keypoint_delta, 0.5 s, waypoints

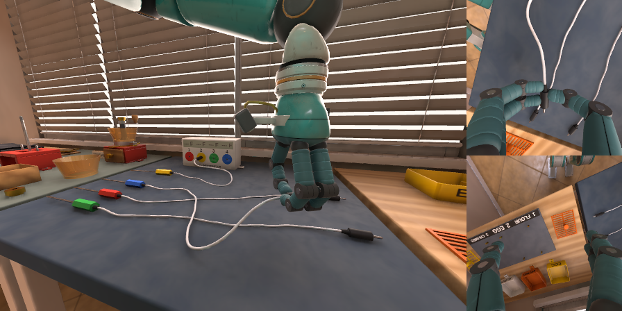R 386 -90 54, 0 100 0, -80 0 60, 126, tips 0 -75 146, 12 74 147, -12 74 147. L 83 114 209, 0 100 0, -15 0 99, 5, tips 0 13 128, 12 -8 130, -12 -11 131. Base. Head 37 12. Camera 169, 0 21 98, 100 0 0

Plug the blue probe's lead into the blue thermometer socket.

R500500500 L419496635489500489508500509t500490494i500509495m500510495 B500500500
